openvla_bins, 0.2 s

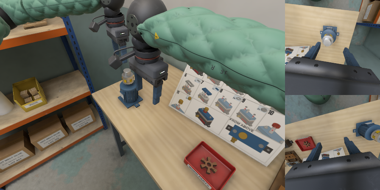R 15 -6 430, 2 73 68, -62 -53 58, 73. L -94 -166 576, 3 73 68, -50 -58 65, 75. Camera 520, -2 -73 -68

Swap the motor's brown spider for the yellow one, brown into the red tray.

128 128 128 128 128 128 169 108 108 124 128 128 128 173
